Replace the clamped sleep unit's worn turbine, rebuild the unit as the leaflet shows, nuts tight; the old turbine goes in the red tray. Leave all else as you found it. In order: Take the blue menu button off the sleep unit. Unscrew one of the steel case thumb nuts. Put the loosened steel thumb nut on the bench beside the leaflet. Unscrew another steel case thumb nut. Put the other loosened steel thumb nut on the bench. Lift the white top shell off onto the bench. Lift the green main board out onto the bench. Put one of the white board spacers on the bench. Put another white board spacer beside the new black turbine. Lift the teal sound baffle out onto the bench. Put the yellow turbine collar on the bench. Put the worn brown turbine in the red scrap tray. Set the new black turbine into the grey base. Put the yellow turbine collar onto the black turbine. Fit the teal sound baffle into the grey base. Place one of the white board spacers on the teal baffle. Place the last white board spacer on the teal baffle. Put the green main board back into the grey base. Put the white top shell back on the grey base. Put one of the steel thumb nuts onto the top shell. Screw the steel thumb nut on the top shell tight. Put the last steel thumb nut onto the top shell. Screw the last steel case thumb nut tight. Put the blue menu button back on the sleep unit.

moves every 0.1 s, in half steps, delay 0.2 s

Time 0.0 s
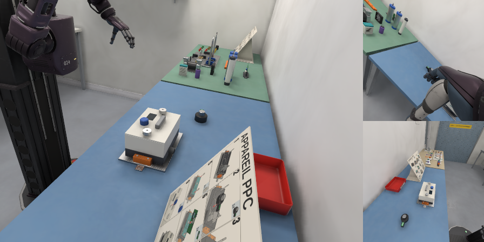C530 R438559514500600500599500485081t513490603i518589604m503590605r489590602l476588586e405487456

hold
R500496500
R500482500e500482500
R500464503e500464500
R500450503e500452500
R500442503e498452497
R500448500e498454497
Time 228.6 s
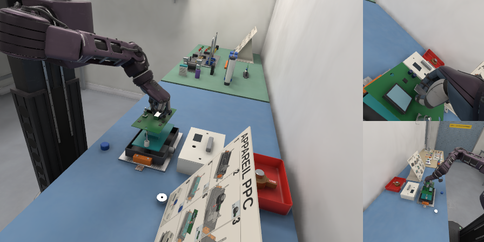C530 R490589413499600500597501475011t513527605i519551605m506550606r492534548l482534543e423527370

hold
R498506504499496498500
R497512505499492496500
R497514505
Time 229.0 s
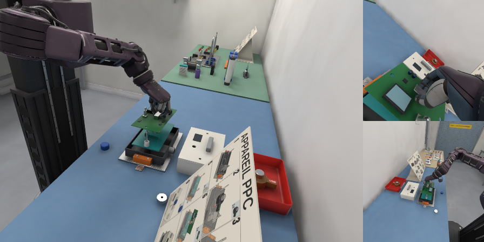C530 R491589413500600500597500475011t513526605i519550605m505549605r492535547l482535543e423527370

R497512502499496498500
R500510503
R500510503
hold
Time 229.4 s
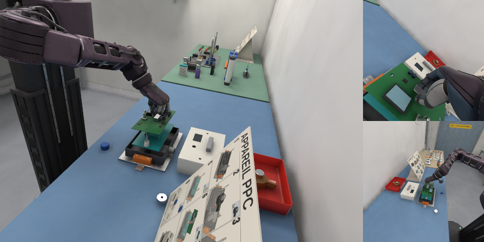C530 R490591413501600500598499479011t513526605i519550605m505549605r492535547l482535543e423529370

hold
hold
hold
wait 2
R497498502
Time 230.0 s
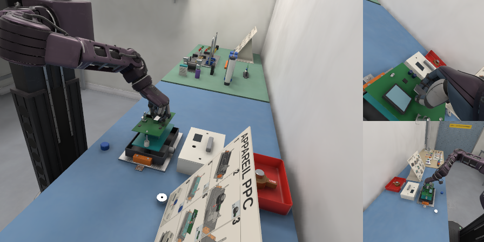C530 R490592413501600500598499479011t513526605i519550605m505549605r492535547l482535543e423530370

hold
hold
hold
R501506502505498503500t500519493i499493497r499501500
R501510502509498505500
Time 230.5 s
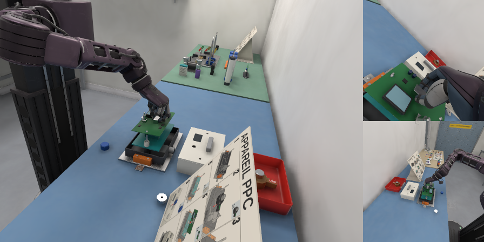C530 R490592413501600500598499479011t513526605i519550605m505549605r492535547l482535543e423530369

R503508500
R503504500
hold
R499500506
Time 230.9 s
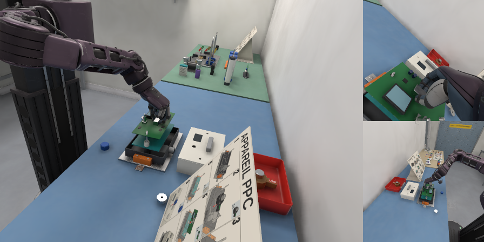C530 R490594413499600504598502480011t513526605i519550605m505549605r491536547l482535543e422531369

R497500505
R497500505
R495500504
R496500501
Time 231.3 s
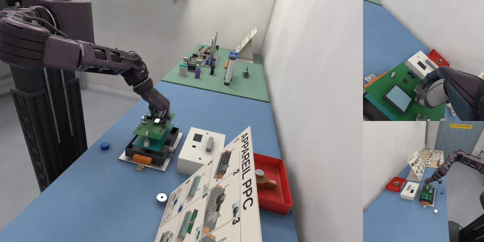C530 R490594413499600504598502480011t513526605i519550605m505549605r491536547l482535543e423531369

R497502500
R500502500
hold
R502500503
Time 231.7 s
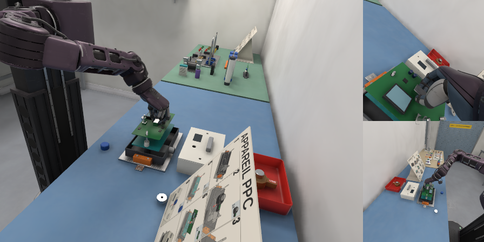C530 R490595413499600504598502480011t513526605i519550605m505549605r491536547l482535543e422531369

R501506504
R500510503
R497508502
hold
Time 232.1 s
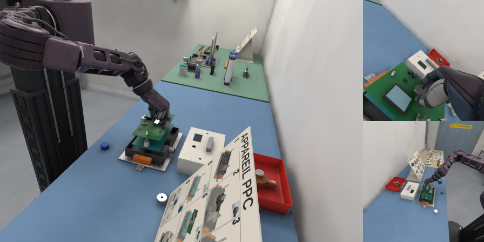C530 R490596413499600504598502480011t513526605i519550605m505549605r491536547l482535543e423532369

hold
R500498503
hold
R500504503
R500514503497500502500e511498507
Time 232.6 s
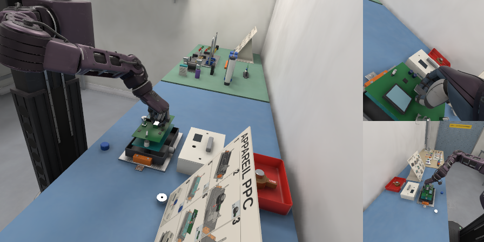C530 R490597413499600504598502480011t513526605i519550605m505549605r491536547l482535543e423533369

R500520503
R501518504498502501500
R498512504
hold
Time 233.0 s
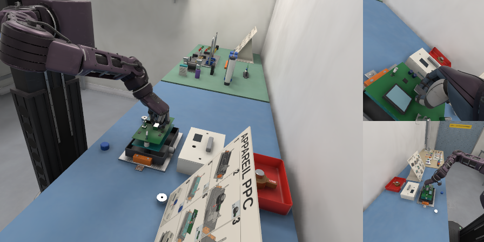C530 R490600413498600503598503479011t513526605i519550605m505549605r491536547l482535543e424533370

hold
hold
R500500503
Rt500514495i500495498m500492496
